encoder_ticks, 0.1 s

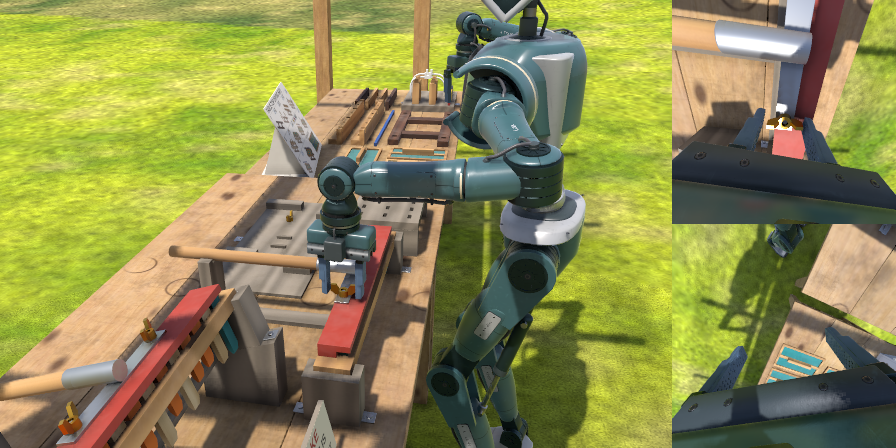R joints 110 99 -91 134 -79 106 -103, 266 -381 265, -1 0 -100, 64 77 -1, 110. L joints 99 122 -104 110 -97 86 -93, 195 579 140, 0 0 -100, -99 -14 0, 52. Torso joints 445. Base. Camera -235 1397 703, 43 -80 -43, -89 -46 -3
3299,3169,1010,3573,1151,3251,874,110,3178,3435,865,3300,946,3028,991,52,445,0,0,2048

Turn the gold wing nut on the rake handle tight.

3301,3168,1013,3572,1154,3253,874,110,3195,3440,864,3300,945,3039,1342,52,444,0,0,2048
